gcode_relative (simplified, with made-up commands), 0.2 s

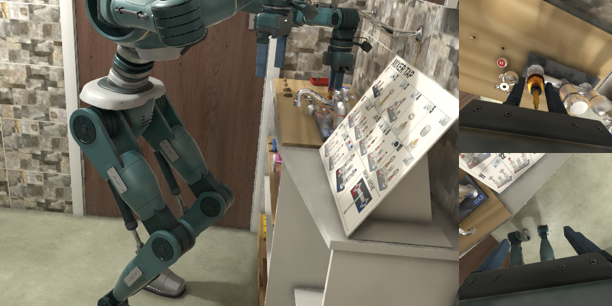R 397 -125 969, 0 0 -100, 0 -100 0, 110. L 482 234 847, 0 0 -100, 48 -88 0, 40. Base. Camera 751 -1168 1204, -36 85 -38, 91 41 7

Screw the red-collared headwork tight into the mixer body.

T2 G91 G1 X0.1 Y0.1 Z0.4 A0.0 B-0.1 C24.0 S40.4
